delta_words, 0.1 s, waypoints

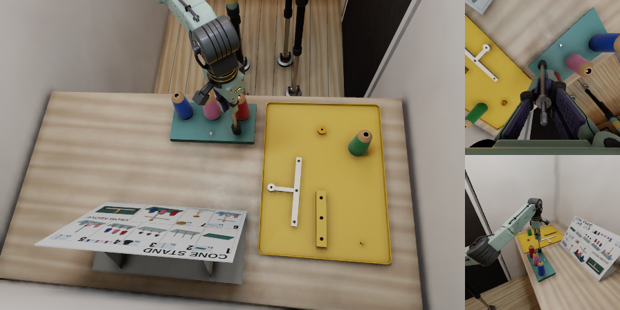R -84 740 419, 0 100 0, -69 0 72, 9. Base. Camera 938, -10 93 36, 99 11 0

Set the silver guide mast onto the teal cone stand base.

R left 50 away 13 cw 11 close 9 B500500500
